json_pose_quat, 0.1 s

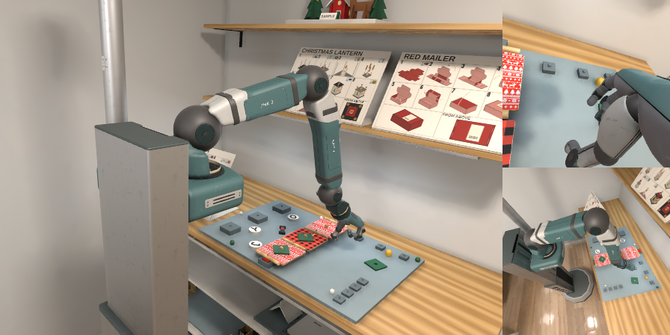R 606 -143 960, 11 20 -97, 82 -57 -2, 40, tips 15 9 116, 16 84 117, 6 44 74. Base. Camera -484 -718 1582, 68 66 -30, 71 -70 5
{"arm": {"position": [0.606, -0.143, 0.960], "rotation": [0.062, -0.879, -0.462, -0.096], "gripper": 0.040, "thumb": [0.015, 0.009, 0.116], "index": [0.016, 0.084, 0.117], "middle": [0.006, 0.044, 0.074]}, "base": [0.000, 0.000, 0.000]}

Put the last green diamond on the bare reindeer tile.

{"arm": {"position": [0.619, -0.203, 0.956], "rotation": [0.018, -0.850, -0.526, -0.025], "middle": [0.006, 0.044, 0.073]}}
